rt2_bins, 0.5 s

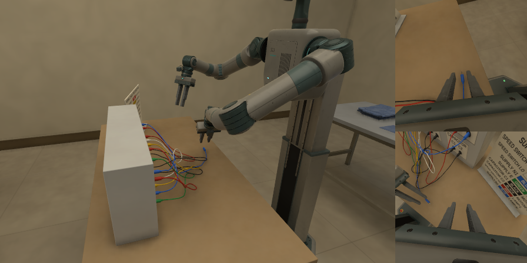R 493 -419 244, 30 18 -94, 50 -87 -1, 34. L 395 -228 72, -7 -58 -81, -99 12 0, 34. Base. Camera 826 901 646, -30 -87 -40, -95 32 1

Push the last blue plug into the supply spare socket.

0 128 128 128 128 128 128 188 128 127 112 128 128 130 194 128 128 128
